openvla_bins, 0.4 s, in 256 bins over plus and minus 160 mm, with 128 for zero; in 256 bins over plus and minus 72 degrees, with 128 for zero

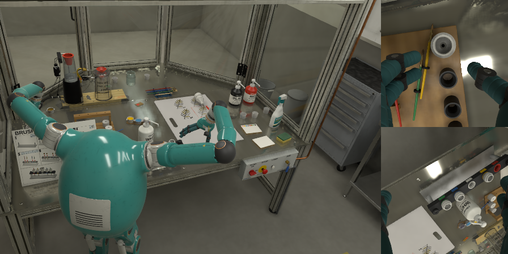R 21 60 1622, -49 64 58, -87 -35 -35, 126, tips 0 -75 146, 12 74 147, -12 74 147. L -982 -53 1963, -40 77 50, -16 -60 79, 55, tips 0 37 146, 12 -36 146, -12 -36 146. Base. Camera 1334, 11 -81 -58

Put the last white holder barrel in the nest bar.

128 128 128 128 128 128 255 128 128 128 128 128 128 128 128 128 126 130 130 128 128 128 113 128 128 128 128 128 128 128 128 128 128 128 128
